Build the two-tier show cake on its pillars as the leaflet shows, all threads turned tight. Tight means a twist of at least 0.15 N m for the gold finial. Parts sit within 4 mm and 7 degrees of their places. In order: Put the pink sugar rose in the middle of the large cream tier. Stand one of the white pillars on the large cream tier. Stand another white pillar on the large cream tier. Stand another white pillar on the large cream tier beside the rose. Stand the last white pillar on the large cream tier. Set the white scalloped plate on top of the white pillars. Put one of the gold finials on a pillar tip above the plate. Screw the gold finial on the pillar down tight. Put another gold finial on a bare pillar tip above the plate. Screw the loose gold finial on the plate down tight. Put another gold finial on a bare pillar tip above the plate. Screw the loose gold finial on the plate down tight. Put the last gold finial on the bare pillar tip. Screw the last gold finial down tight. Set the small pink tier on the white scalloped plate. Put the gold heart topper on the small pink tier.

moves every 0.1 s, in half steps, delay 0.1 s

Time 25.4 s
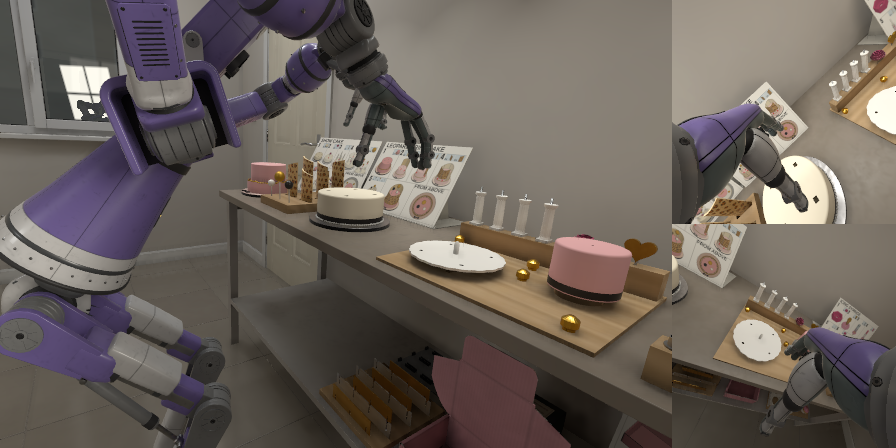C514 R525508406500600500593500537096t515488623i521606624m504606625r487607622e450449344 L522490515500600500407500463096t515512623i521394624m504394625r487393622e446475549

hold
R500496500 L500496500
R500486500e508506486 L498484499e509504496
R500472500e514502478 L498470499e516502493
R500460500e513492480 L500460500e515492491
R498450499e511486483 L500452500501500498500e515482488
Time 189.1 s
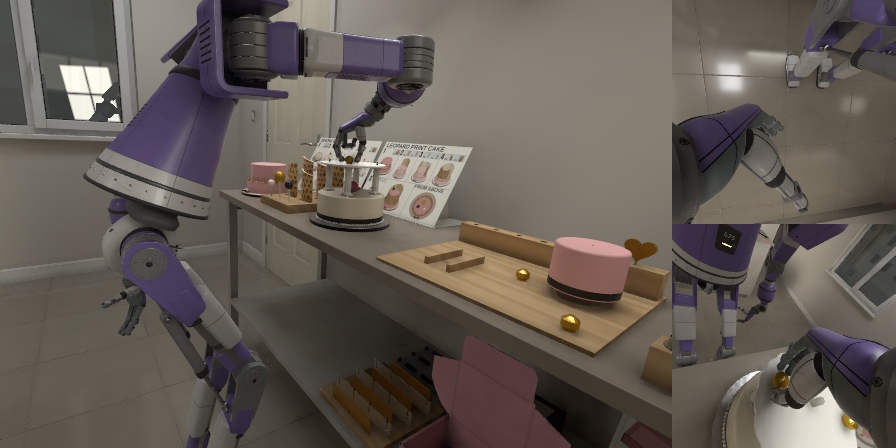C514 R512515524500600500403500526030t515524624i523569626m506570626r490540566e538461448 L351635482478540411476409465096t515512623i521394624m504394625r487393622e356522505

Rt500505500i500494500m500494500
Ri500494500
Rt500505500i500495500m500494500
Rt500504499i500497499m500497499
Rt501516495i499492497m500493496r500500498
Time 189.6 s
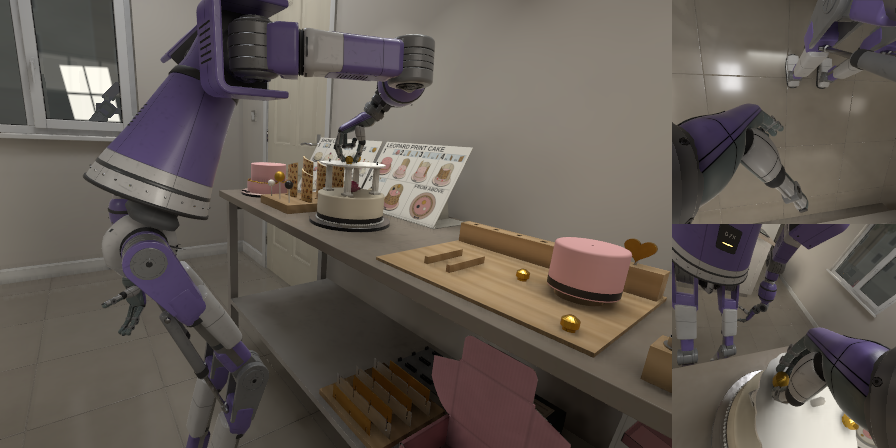C514 R512515523500600500403500526020t515528625i523564626m506563626r490540566e538461448 L351635482478540411476409465096t515512623i521394624m504394625r487393622e356522505

Rt503527490i498487495m500488494r500500497
R500500500500530500500t503527489i498486495
R502500501500578500500t503528489i498485495m500487495r500500497
R501498498500602500500m499487494r500500497e508466418
R499498497500598500500t503526490e502446433
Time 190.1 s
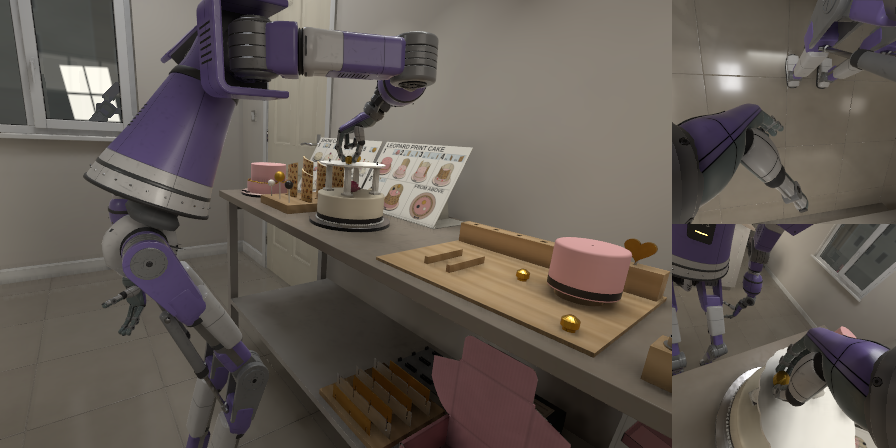C514 R512515524501600499419501558016t515531624i524562625m507562625r490540562e539458438 L351635482478540411476409466096t515512623i521394624m504394625r487393622e356522505

R500500500500588500500t503522492i498488496m499489495r500500497e495434455
R501500503503580499500t503518494i498490497m500492497
R500498500502570501500t503516495i498492497r500501497
R498500499500566500500t503514496i498492498m500494498e494476499
R498502499498572499500t503512497i498493498e505518496
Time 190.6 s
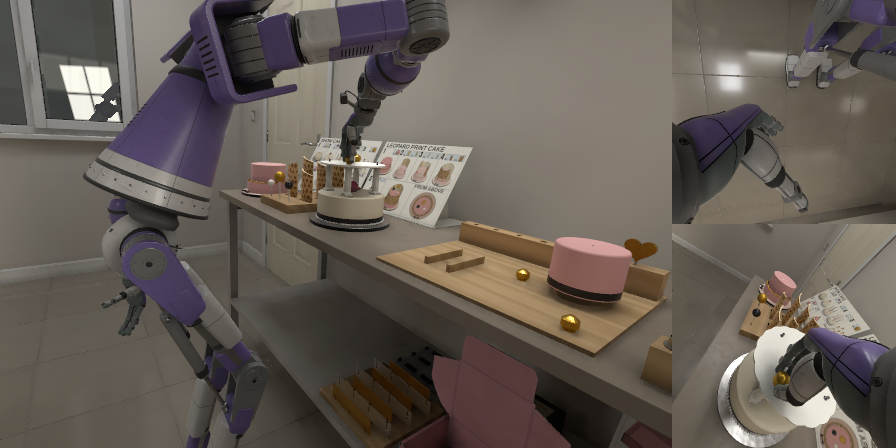C514 R512515523500600500473500596016t514531624i524562625m506563625r490541558e538445432 L351635482478540411476409465096t515512623i521394624m504394625r487393622e356522505

R500500500500584500500i499493498m500494498r500501499e510552506
R502500501502594501500
R502500501500604500500r499501499
R501500503498612499500
R501500503498618499500t503512497m500495498r500501500e480500612
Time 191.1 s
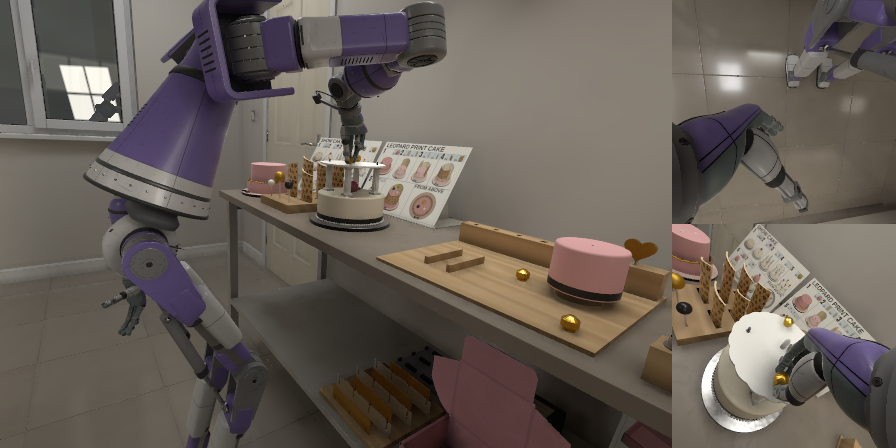C514 R512515523499600500548500587017t515530624i524562625m506563625r490542556e539451438 L351635482478540411476409465096t515512623i521394624m504394625r487393622e356522505

R500500500499620497500r500501500
R500500500498620499500t503511496i498494498e459484616
R499502502498620499500t503511497e451462606
R499500502497622498500t503512496e444454595
R500500500496616500500t503517495i499492498m500494498e440450578
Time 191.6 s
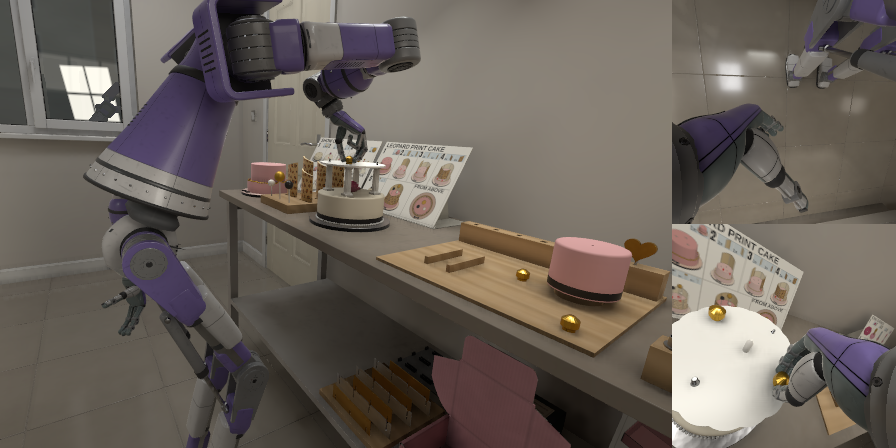C514 R512515524500600501599500487017t515530624i523562625m506562625r490543556e527446470 L350635482478540411476409465096t515512623i521394624m504394625r487393622e356522505

R500500500497604501500t504522492i499489496m500491496e447454559
R498498499500588500500t504522492e459470543
R496500500499574502500i498489496e458464537
R499498502499556502500t504521493m499491497e449446529
R501498503500530500500
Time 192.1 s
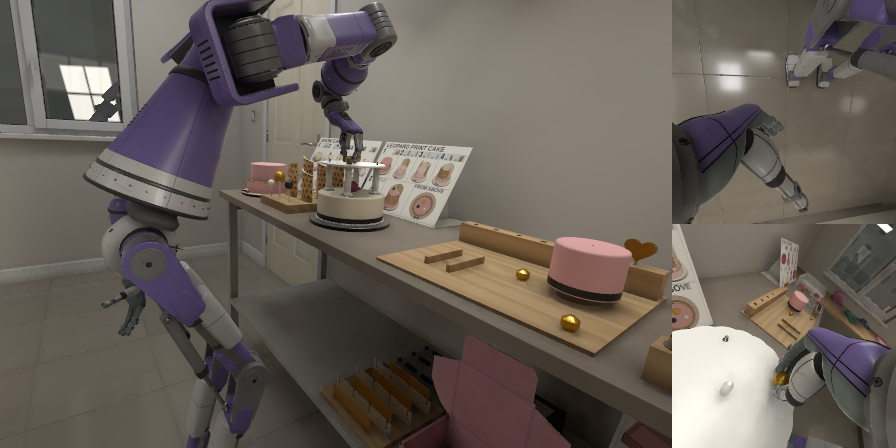C514 R512515523500600500557500418016t515531624i524562625m507562625r490543556e515434482 L351635482478540411476409465096t515512623i521394624m504394625r487393622e356522505

hold
hold
Rt503519494i498490497m500492497
R500500500500496500500t502510498i499495499m500496499
R500500500500490500500t500501500i500499500m500499500
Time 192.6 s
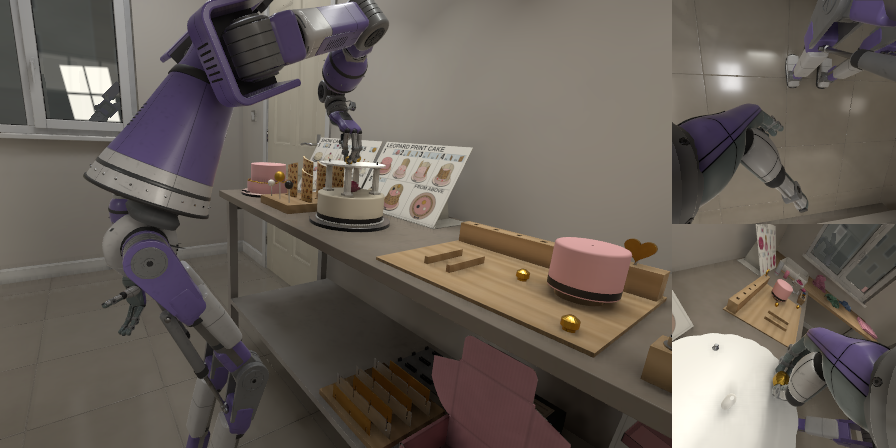C514 R512515524500600500551500414016t515531624i524562625m506562625r490543556e514433482 L351635482478540411476409465096t515512623i521394624m504394625r487393622e356522505

R500500500500464500500t500499500i500501500m500501500e516506486
R500500500500424500500t500499500i500501500m500502500e529508473
R500500500500394500500t500498499i500502499m500502499
R500498500500384500500i500502500m500503500
R498500499500386500500t499496500i500505500m500505500r500498504e543494435
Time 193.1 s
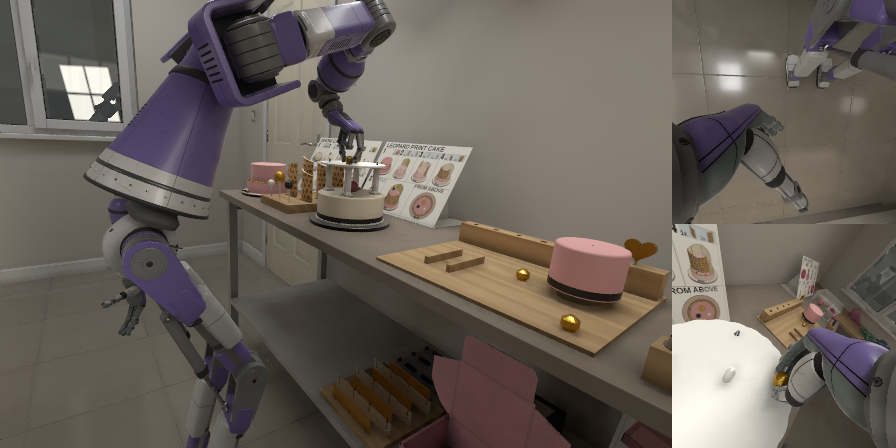C514 R512515524500600500591500459022t516528624i524564625m506565625r490543556e519432475 L351635482478540411476409465096t515512623i521394624m504394625r487393622e356522505

R501502498500384500500r500497506
R503500499500384500500t500498501r501497507
R500498500502386501500r500499506
R500500500502384501500r500500504e539504392
R503500499500386500500
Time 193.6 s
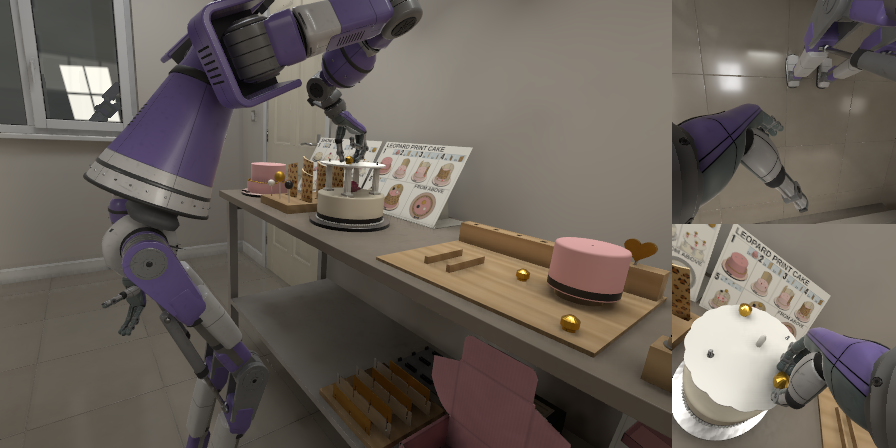C514 R511515524500600500580500561030t515524625i524569625m506569625r490540564e531432450 L351635482478540411476409466096t515512623i521394624m504394625r487393622e356522505

R503500499500394500500e516498413
R503500499501412503500
R503500499499424502500
R502500501500432500500e484462495
R503500502502444501500r500500501e490480505
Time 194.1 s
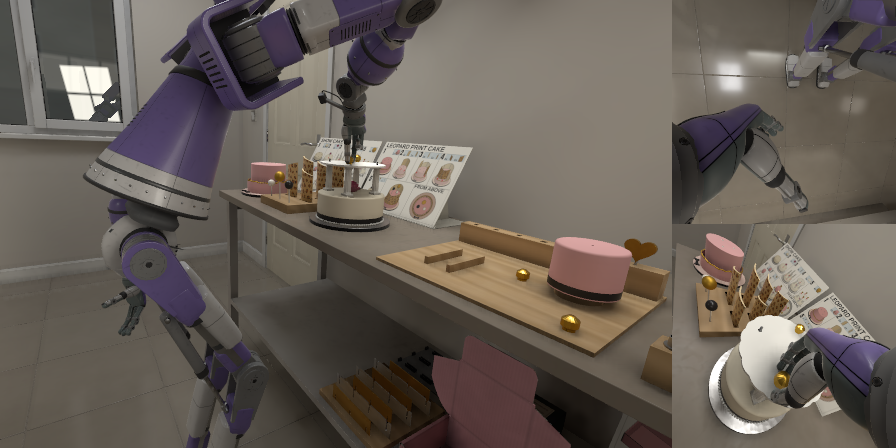C514 R511515523500600499512501599030t515524625i524569625m506569625r490540565e533431438 L351635482478540411476409465096t515512623i521394624m504394625r487393622e355522505

R504498505502452501500e513524487
R503500502500452500500e531570477
R501500498500452500500e535586474
R498500499500444500500e530604481
R500500500500428500500e524616503
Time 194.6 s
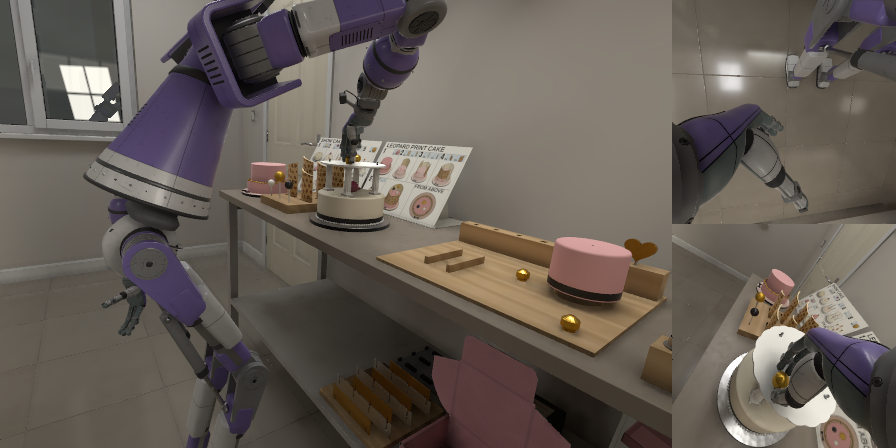C514 R512515523500600500461500592030t515524625i524569625m506569625r490540566e538445434 L351635482478540411476409465096t515512623i521394624m504394625r487393622e356522505

R503502499500414500500
R500502500500398500500
R499500502502390501500
R499500502502420501500
R499500502500468500500
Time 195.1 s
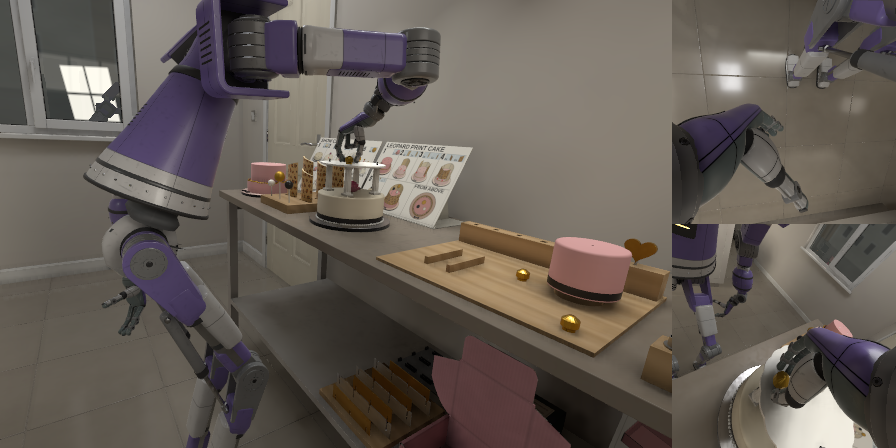C514 R512515524499600500405499532030t515524625i524569625m506569625r490540566e538462447 L351635482478540411476409466096t515512623i521394624m504394625r487393622e356522505

hold
hold
hold
R500500500
Rt500506500i500495500m500496500
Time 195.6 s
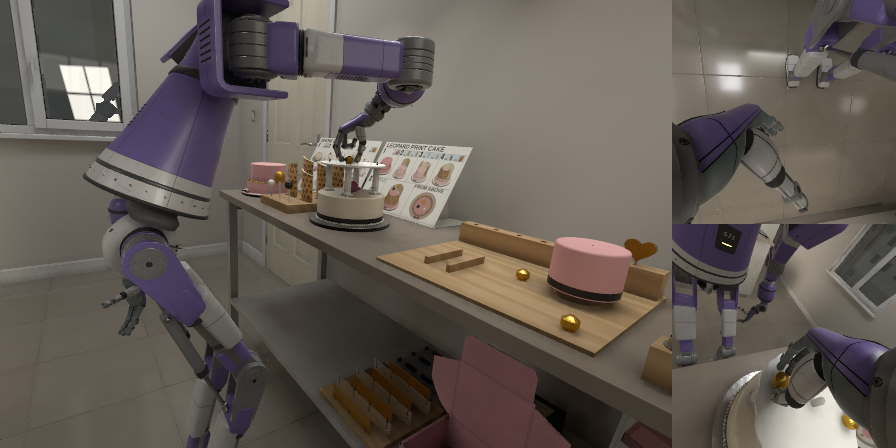C514 R512515524500600500403500526030t515524625i524569625m506569625r490540566e538462448 L351635482478540411476409465096t515512623i521394624m504394625r487393622e356522505

Rm500495500
Rt500506500i500495500m500495500
Rt500502499i499499500m500499500
Rt501515495i499493498m500494497r500500498
Rt502528489i498487495m500488494r500500497
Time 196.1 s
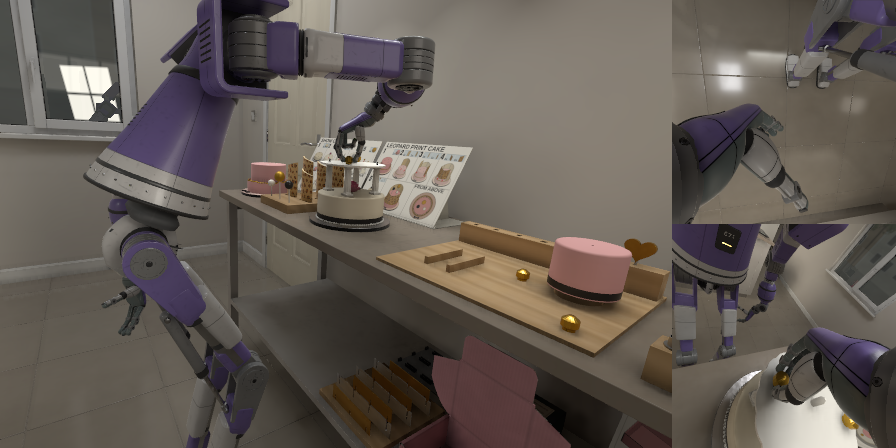C514 R512515523500600500403500526020t515529625i524564626m506565625r490540566e538462448 L351635482478540411476409465096t515512623i521394624m504394625r487393622e356522505

R500500500500518500500t503532486i498484494m500485493
R500500500501562498500t504531486i497484494r500500497e509480444
R501500498501594498500t504532486i497483494m499484494r500500497
R501500498500598500500t504530487i497484494m498485494e504454429
R500500500500590500500t504528488i497485495m499486494r500500497e496436453
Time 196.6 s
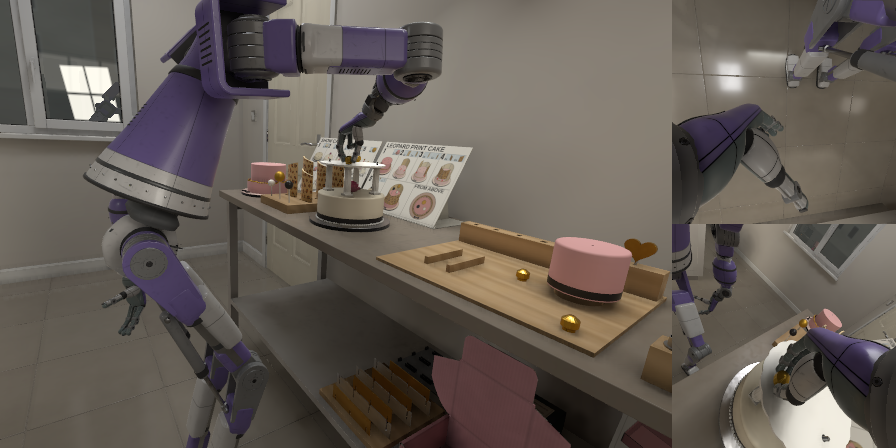C514 R512515523501600500426501568016t514533624i524563625m507564625r490540561e539458439 L351635482478540411476409465096t515512623i521394624m504394625r487393622e356522505

R499500502500580500500t504525490i498488496m500488495
R499500502502572501500t504522492i498489497m500490496r500501497
R500500500501568503500t503519493i498490497m499491497r500501497e492462495
R498502499499568502500t503517494i498492497m499493497e500500496
R500502500498576499500t503515495i498492497r500501498e510548504
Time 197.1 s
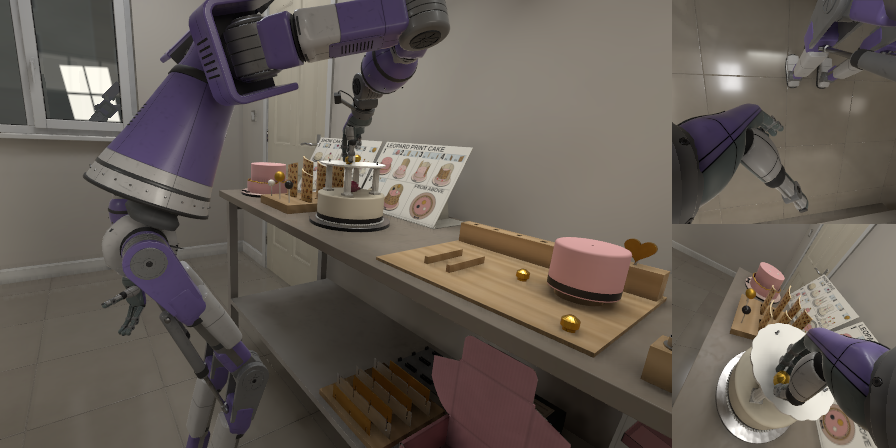C514 R512515523500600500487500599016t515532624i524563625m506564625r490541557e537444432 L351635482478540411476409465096t515512623i521394624m504394625r487393622e356522505

R502500501501588498500t503514496m500494498
R503500502501600498500t503519494i499490497m500492497r500502499
R501500503500610500500t504525491i498487496m500489496r500501500
R501500503500618500500t504526490
R501500503500620500500e476506615
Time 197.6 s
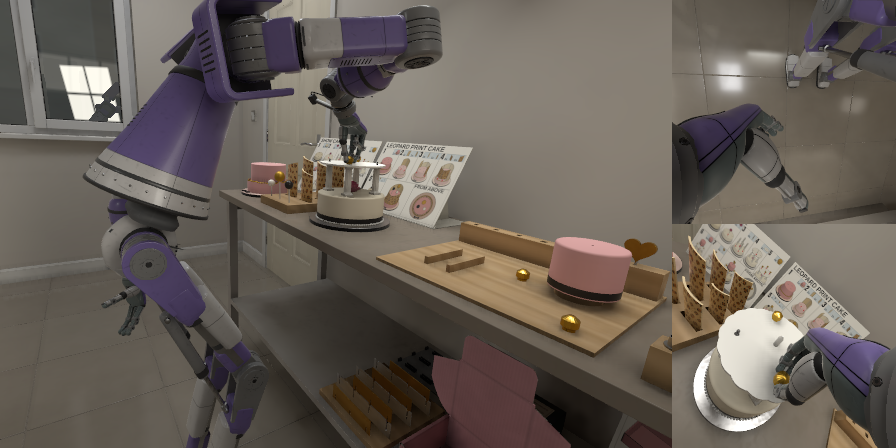C514 R512515523499600500567500574016t515532624i524563625m506563624r490543556e538451441 L351635482478540411476409465096t515512623i521394624m504394625r487393622e355522505

R502500501498620499500t504524491e463492616
R500500500498620499500t504522492i498488496m500490496e450464610
R500500500498620499500t503521493i498489497m500491497e446462598
R500500500498620499500t503520493i499490497m500492497e444458583
R500500500497610501500t503519494e449460563
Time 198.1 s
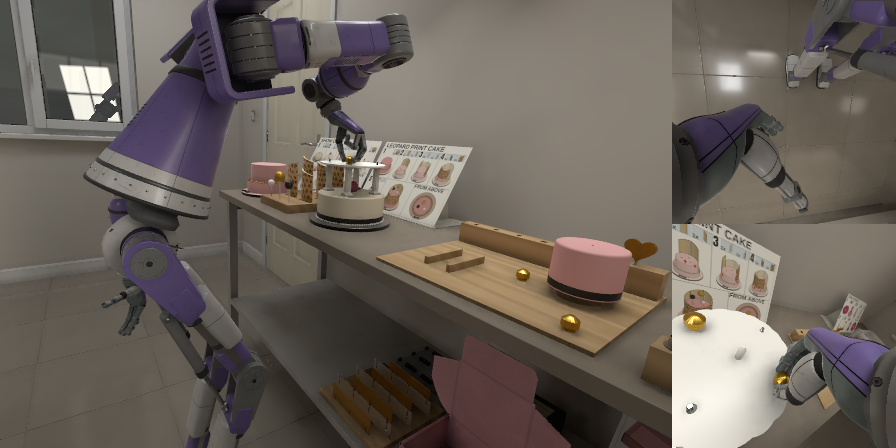C514 R512515524500600501597500475016t515532624i524563625m506563625r490543556e529447469 L351635482478540411476409465096t515512623i521394624m504394625r487393622e356522505

R500500500497594501500t503517494i499491497m500493497e455468550
R500500500497578501500t503516495i498492497e461468537
R498500499500566500500t503515496i498493498m500494498e445444536
R500500500500538500500e455450524
R500500500500514500500t503517495i498492498m500493498
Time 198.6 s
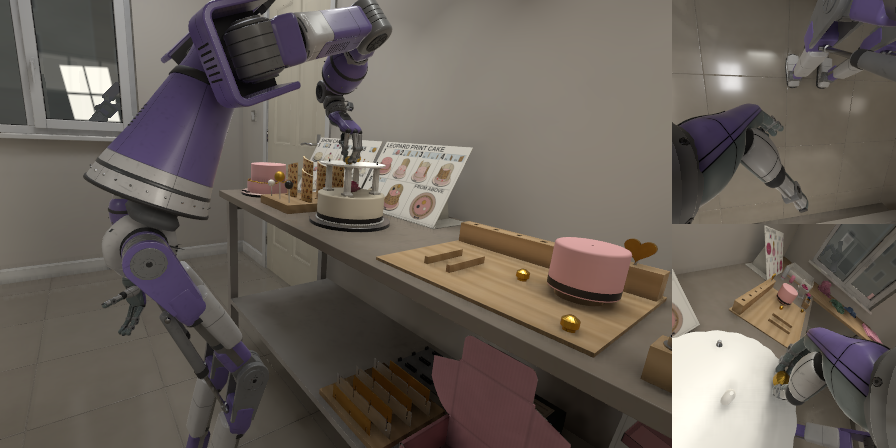C514 R512515524500600500552500415017t515531624i524563625m506563625r490543556e513433483 L351635482478540411476409465096t515512623i521394624m504394625r487393622e356522505

R500500500
Rt503515495m500493497
R500500500500498500500t502510497i499494498m500496498
R500500500500492500500t500503499i500498499m500499499
R500500500500478500500t500499500i500501500m500501500e512508491
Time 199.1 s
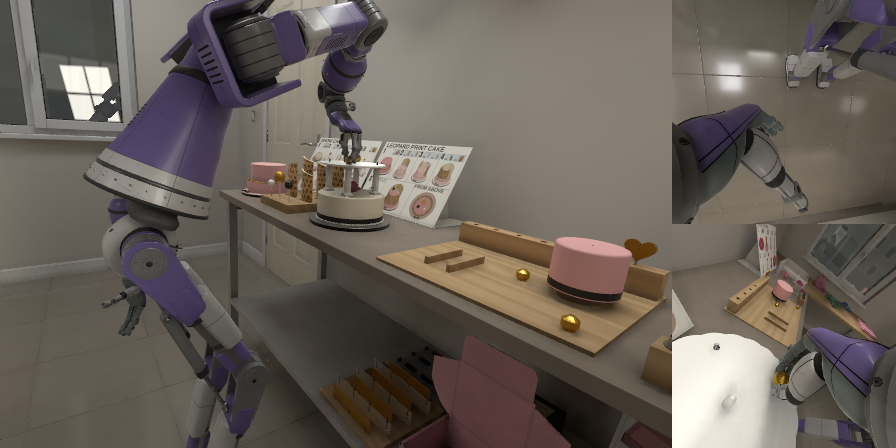C514 R512515524500600500552500414017t515531624i524563625m506563625r490543556e513433483 L351635482478540411476409465096t515512623i521394624m504394625r487393622e356522505

R501500498500440500500t500499500i500502500m500501500e530512474
R501500498502404501500t500499500i500502500m500502500
R500500500502388501500t500498500i500502500m500503500
R498500499500384500500t499495500i500504500m500505500r500499502e539492442
R500500500500386500500m500503500r500499505
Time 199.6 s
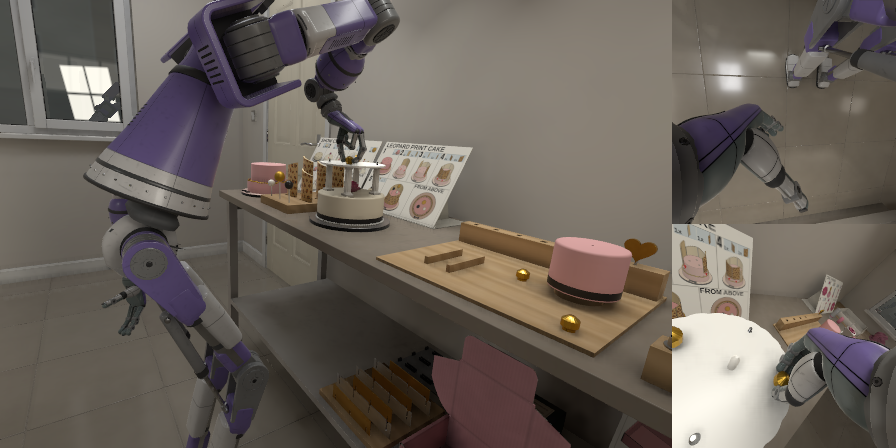C514 R512515523500600500598500481025t516527624i524567625m506568625r490543556e521432472 L350635482478540411476409466096t515512623i521394624m504394625r487393622e356522505

R502500501500384500500r500499505
R501500498500382500500t500499500r500499505
R501500498502384501500r500499505e540500393
R503500499502384501500r500499504
R503500499502388501500r500499503e521504405
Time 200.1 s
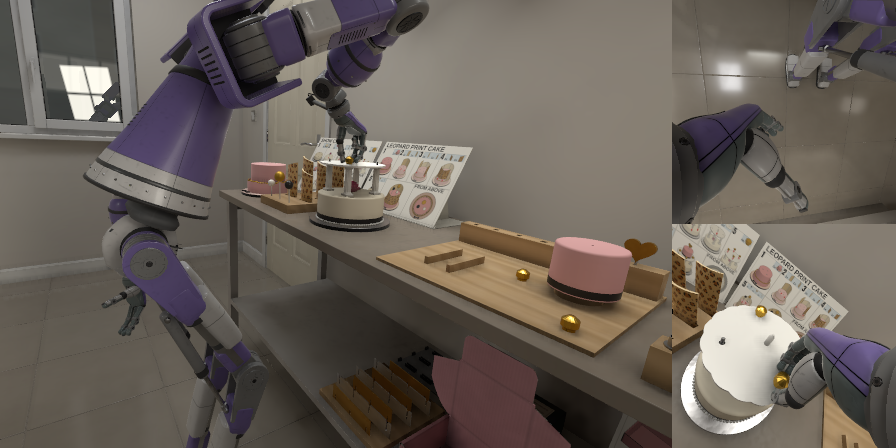C514 R512515523500600499564500577030t515524625i524569625m506569625r490541564e532432448 L351635482478540411476409465096t515512623i521394624m504394625r487393622e356522505

R503498499502402501500
R502500501500420500500
R502502501499428502500
R503500502501440503500
R505496503502450501500e499498497
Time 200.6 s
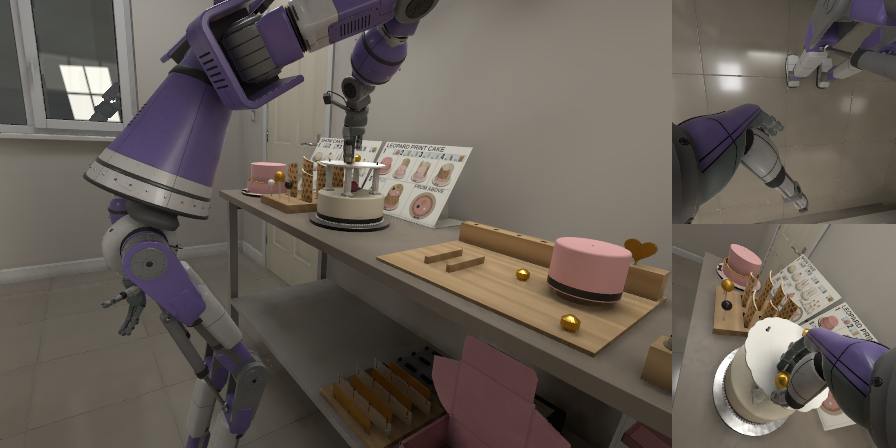C514 R511515523500600499495501600030t515524625i524569625m506569625r490540566e531428438 L351635482478540411476409465096t515512623i521394624m504394625r487393622e356522505

R502498504501452498500e522544480
R502502501500454500500e535582470
R501502498500452500500e532598475
R501498498500438500500e528612489
R500500500500420500500e518608516
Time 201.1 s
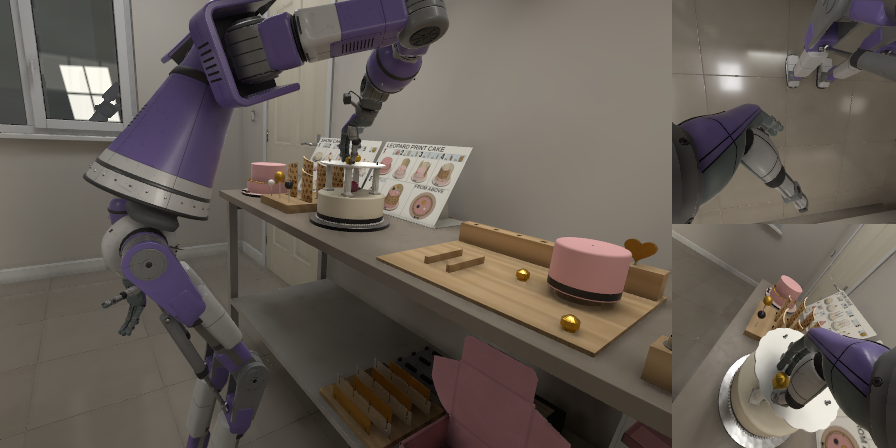C514 R512515523500600500456500590030t515524625i524569625m506569625r490540566e537442434 L351635482478540411476409465096t515512623i521394624m504394625r487393622e355522505

R503502499500404500500
R500502500500394500500
R499498502502404501500
R498498503502444501500e491508549
R499500502
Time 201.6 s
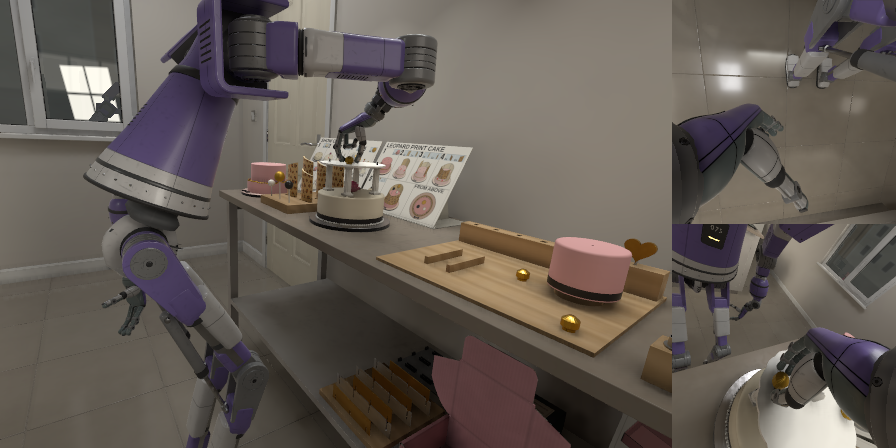C514 R512515524499600500404499529030t515524625i524569625m506569625r490540566e538461446 L351635482478540411476409466096t515512623i521394624m504394625r487393622e356522505

R501500498499498497500
hold
Rt500505500i500495500m500496500
Rt500506500
Ri500495500m500496500
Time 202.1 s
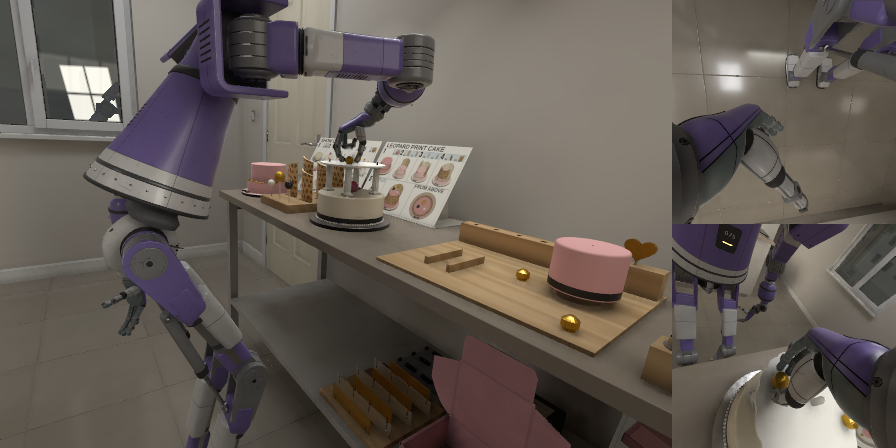C514 R512515523500600500403500526023t515527625i524566625m506566625r490540566e538461448 L351635482478540411476409465096t515512623i521394624m504394625r487393622e356522505

Rt500502500i500499500
Rt501509498i499496499m500497499r500500499
Rt502523492i498489496m500491496r500500497
Rt503527489i498487495m499488495
Rt502524490m499489495r500500497
R500500500500518500500t503525490i498485495m499487495r500500497
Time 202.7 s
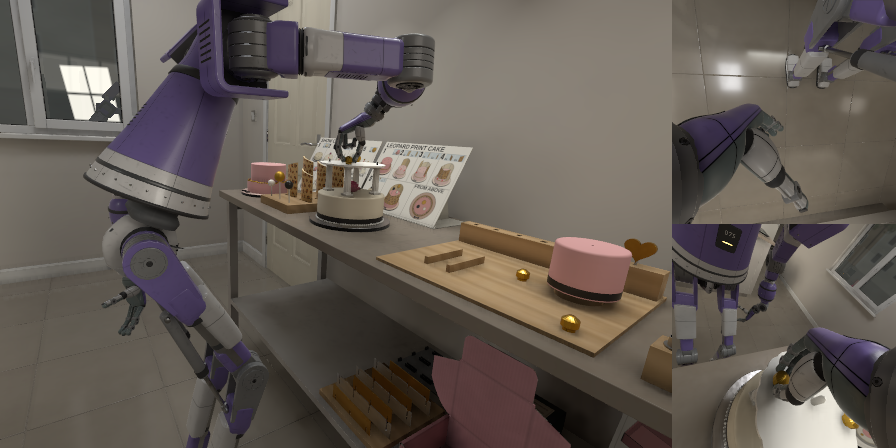C514 R512515523500600500403500526017t515532624i524564625m506564624r490540563e538461448 L351635482478540411476409465096t515512623i521394624m504394625r487393622e356522505

R500500500500562500500
R501500498500596500500i497485495r500500497e510470424
R501500498500598500500t504526489r500501497
R500500500500588500500e497442451
R499500502500582500500t504525491m500489496r500501498
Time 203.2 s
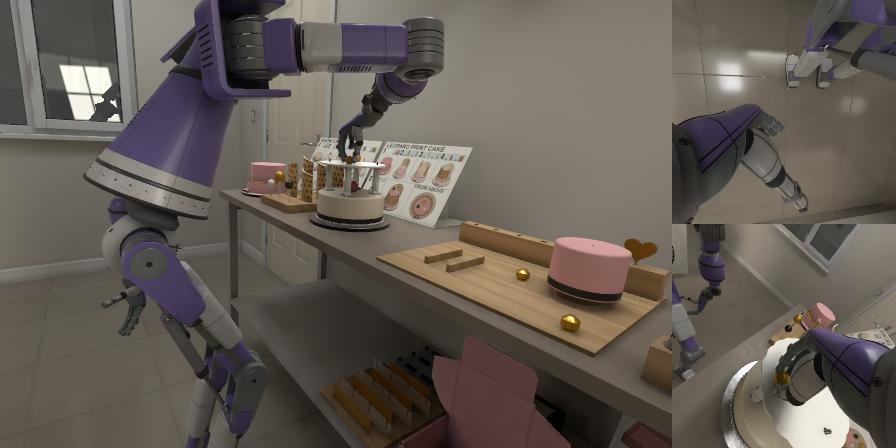C514 R512515523500600499432501573016t514532624i524563625m505563624r490540559e539456436 L351635482478540411476409465096t515512623i521394624m504394625r487393622e356522505

R500500500502572501500t504523491i498487496m500490496r500501498
R498500499500566500500t504522492e494468491
R498502499500568500500t503519494i498489497m500492497r500501499e500502496
R500502500500574500500t503517494i498490497m500493497r500501499
R502500501500582500500t503516495i498491498
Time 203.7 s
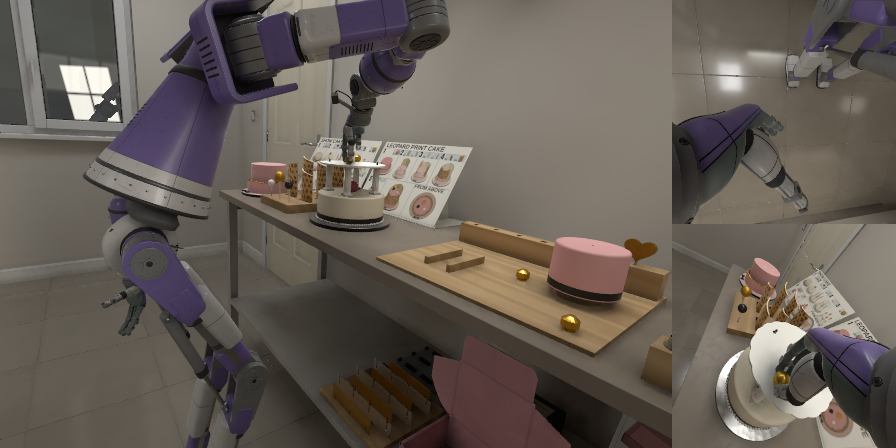C514 R512515523500600500492500600016t514532624i524563625m506563624r490542556e538445431 L351635482478540411476409465096t515512623i521394624m504394625r487393622e356522505

R501500503500588500500t504515496i498492498m500494498
R501502503500602500500t503515495i498491497
R501502503500614500500
R501502503498618499500t503515495i499492497m500495498e476498615
R502500501498618499500t504516495m500494498
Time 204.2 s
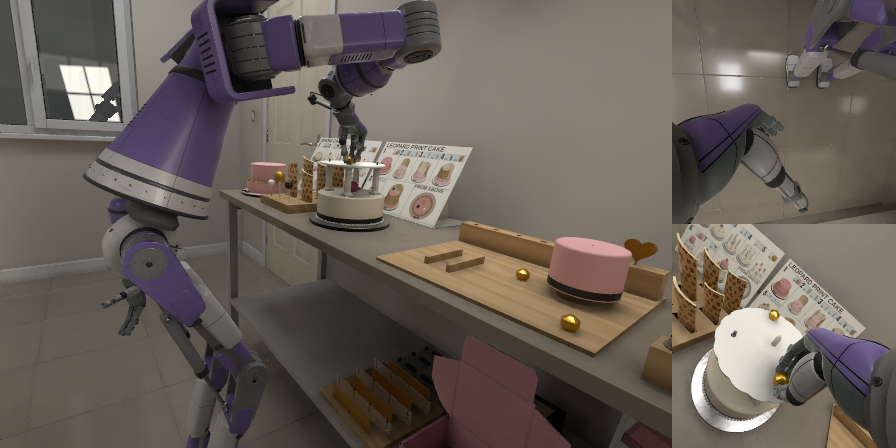C514 R512515523499600500578500563017t514531624i524562625m506563624r490543556e536448451 L351635482478540411476409465096t515512623i521394624m504394625r487393622e356522505

R500500500498622499500t504520493i498490497m500493497e460498610
R500502500498618499500t504522492m500492496e453488598
R500500500498618499500t505523492i498488496m500491496e446470587
R500500500497616501500i498488496e447462571
R500500500497598501500e455464550
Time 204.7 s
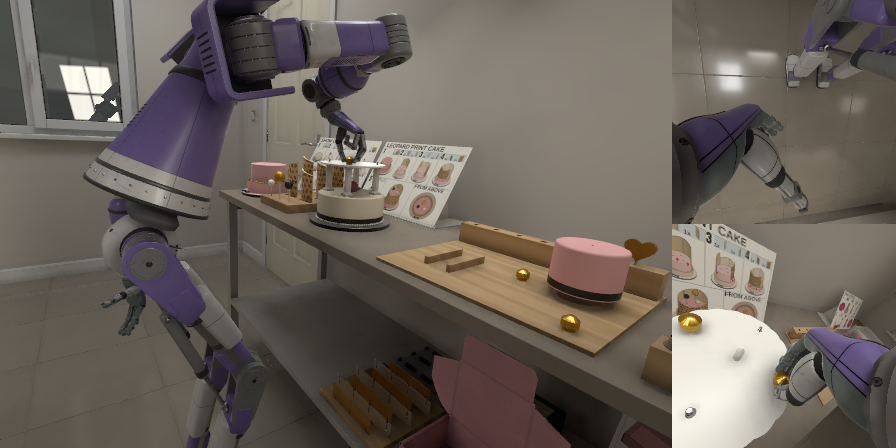C514 R512515523500600501595500470016t514531624i524562625m506562624r490543556e526445472 L350635482478540411476409465096t515512623i521394624m504394625r487393622e356522505

R500500500500584500500e461472540
R498500499500572500500t504521493i497489496m500492497e444444538 Le501500498
R499500502500546500500e446442530
hold
Rt504519494
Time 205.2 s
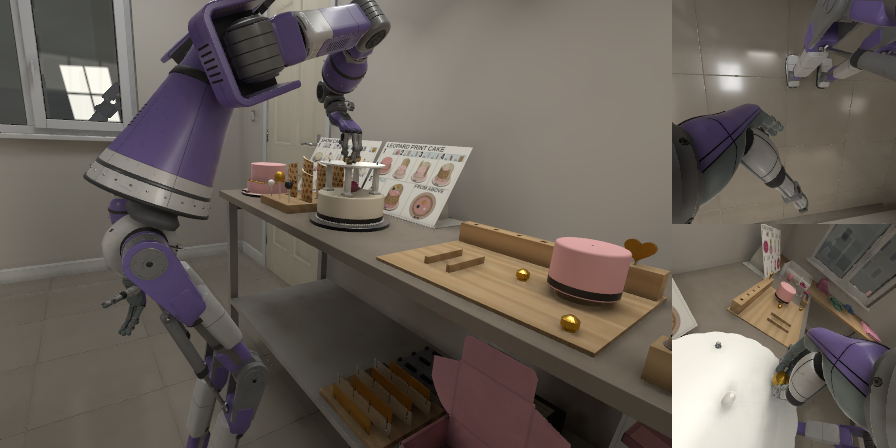C514 R512515524501600500552500415016t514531624i524563625m506563624r490543556e513433483 L351635482478540411476409466096t515512623i521394624m504394625r487393622e356522505

R501500498
Rt503515495i499491497m500494498
R500500500500494500500t501506498i500497499m500498499
R500500500500484500500t500500499i500501500m500501500e510508495
R500500500500448500500t500499500i499501500m500501500e526514481
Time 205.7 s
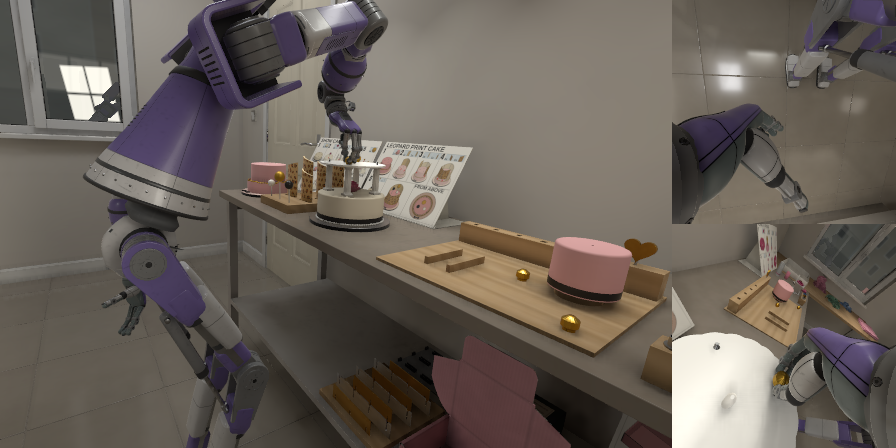C514 R512515524500600500553500415017t515531624i524563625m506563624r490543556e513433483 L351635482478540411476409465096t515512623i521394624m504394625r487393622e355522505

R501500498500410500500t500499500i499502500m500502500e534504464
R501500498500390500500t500498500i500502500m500502500
R500500500500386500500t500497500i500504500m500504500e535486444
R500500500500384500500i500503500m500503500e547498428
R500500500500384500500t500497500r500499502
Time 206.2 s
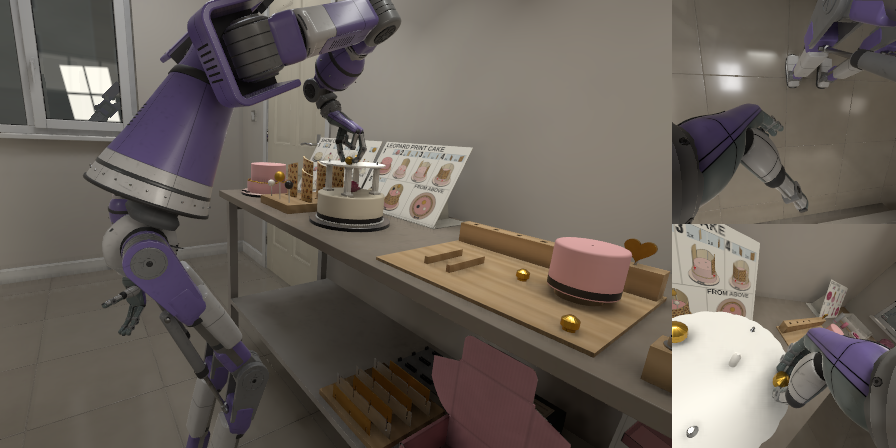C514 R512515524500600500599500488025t515527624i523567625m506567625r490543556e524433469 L351635482478540411476409466096t515512623i521394624m504394625r487393622e356522505

R500500500502386501500i500501500m500501500r500499505e540492409
R500500500502382501500r500499505
R501498498500384500500r500499506e533502393
R504500498500388500500m500501500r500499505
R503500499502400501500m500501501r500499504e511498425
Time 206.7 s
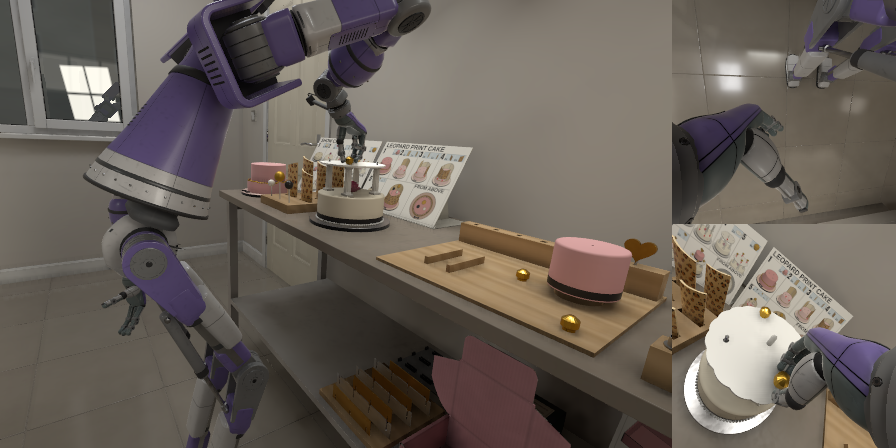C514 R511515523500600500567500574029t515524624i523569625m506568625r490541561e532432449 L351635482478540411476409465096t515512623i521394624m504394625r487393622e356522505

R502500501501416503500r500499503
R502500501499426502500
R503500502500434500500r500500501
R503498502503448499500e492488505
R503498502502454501500e517534484
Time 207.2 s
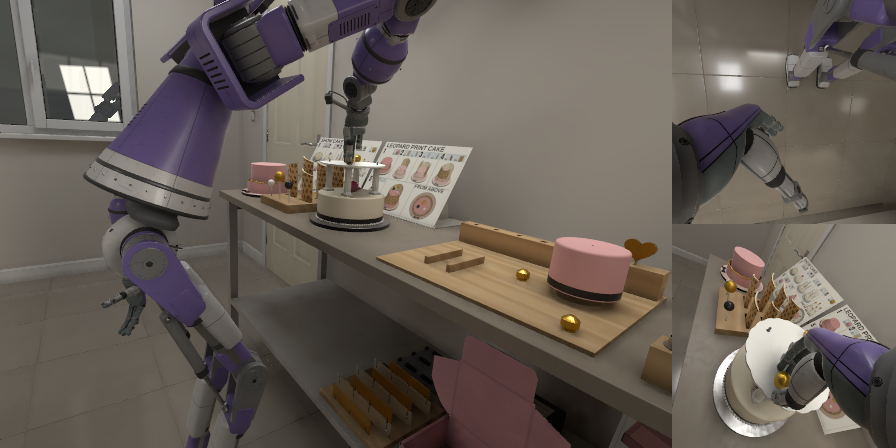C514 R511515523500600499496501600030t515524624i523569625m506569626r490540566e531427439 L351635482478540411476409465096t515512623i521394624m504394625r487393622e356522505

R502500501500456500500e535578470
R500500500500454500500e535590474
R500502500500444500500e529604487
R500500500500424500500e523614505
R503502499500410500500
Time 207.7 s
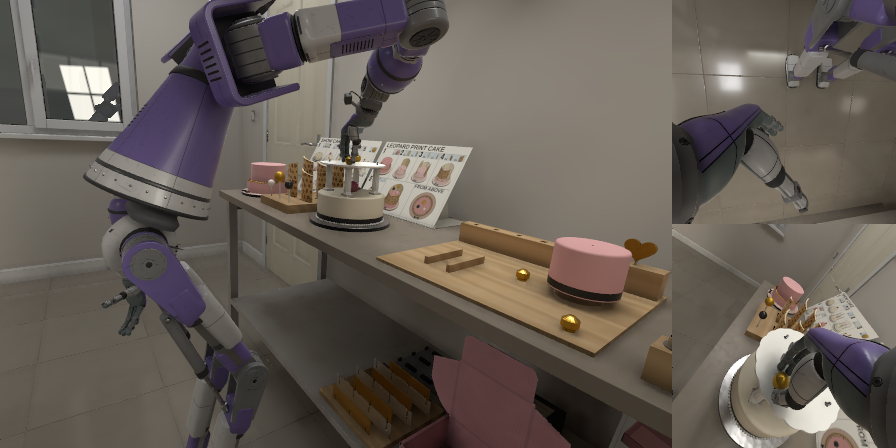C514 R512515524500600500454500589030t515524624i523569625m506569626r490540566e538445434 L351635482478540411476409465096t515512623i521394624m504394625r487393622e355522505

R501502498500396500500
R499498502500394500500
R497500501500432500500
R499500502500472500500
hold
